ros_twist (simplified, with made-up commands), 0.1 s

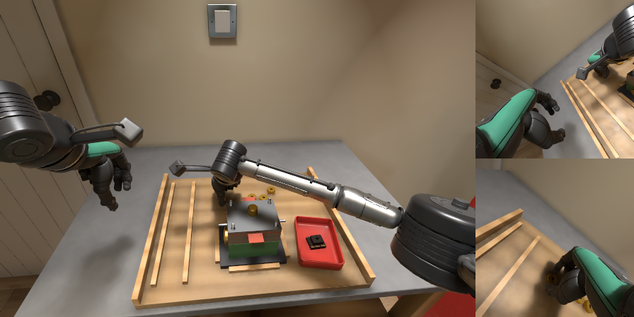R 617 -8 34, 0 0 -100, 100 1 0, 8, tips 15 30 124, 16 62 125, 7 44 71, -9 40 62, -21 40 56. L 483 181 186, 0 0 -100, -100 -1 0, 35, tips 15 -22 125, 24 -72 126, 7 -72 126, -10 -41 66, -21 -39 59. Base. Camera 152 -8 485, 82 -8 -57, -9 -100 1

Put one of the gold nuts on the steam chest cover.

right_twist: {linear: {x: 0.000, y: 0.000, z: 0.000}, angular: {x: 0.00, y: 0.00, z: 0.00}}
right_gripper: {position: 0.000}
right_thumb: {thumb_x: 0.000, thumb_y: 0.000, thumb_z: 0.000}
right_index: {index_x: 0.000, index_y: 0.000, index_z: 0.000}
right_middle: {middle_x: 0.000, middle_y: 0.001, middle_z: -0.017}
right_ring: {ring_x: -0.010, ring_y: 0.000, ring_z: -0.017}
right_little: {little_x: 0.000, little_y: 0.000, little_z: 0.000}
left_twist: {linear: {x: 0.000, y: 0.000, z: 0.000}, angular: {x: 0.00, y: 0.00, z: 0.00}}
left_gripper: {position: 0.035}
left_thumb: {thumb_x: 0.000, thumb_y: 0.000, thumb_z: 0.000}
left_index: {index_x: 0.000, index_y: 0.000, index_z: 0.000}
left_middle: {middle_x: 0.000, middle_y: 0.000, middle_z: 0.000}
left_ring: {ring_x: 0.000, ring_y: 0.000, ring_z: 0.000}
left_little: {little_x: 0.000, little_y: 0.000, little_z: 0.000}
cmd_vel: {linear: {x: 0.000, y: 0.000}, angular: {z: 0.00}}
